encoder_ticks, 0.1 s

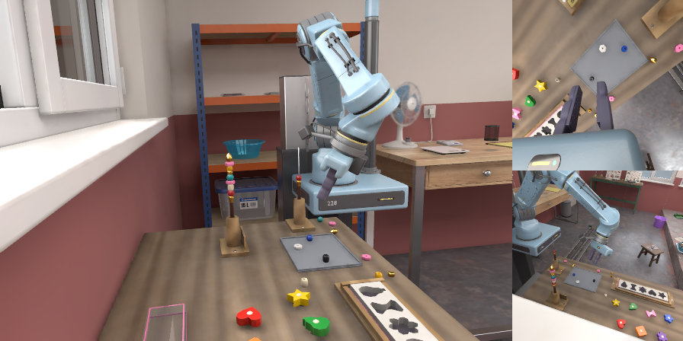R joints 29 44 27 86 -68 85 -69, 579 -199 144, -22 -36 -91, -85 52 0, 24. Torso joints 497. Camera 1278 -432 330, -97 13 -19, 14 99 -4
2380,2550,2351,3030,1272,3012,1258,24,497

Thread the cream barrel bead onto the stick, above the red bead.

2365,2631,2343,2906,1237,3040,1185,24,496
